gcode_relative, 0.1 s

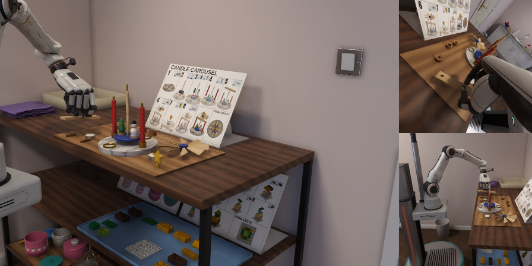R 596 170 71, -1 2 -100, 6 -100 -2, 9, tips 24 44 155, 25 85 157, 9 63 92, -14 59 83, -31 58 75. Base. Camera -521 -1034 456, 83 49 -27, 51 -86 3

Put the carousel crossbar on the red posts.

G91 G1 X-3.9 Y-15.3 Z15.6 A0.2 B0.0 C4.0 S0.0
M100 (ring) -0.5 1.0 -1.1
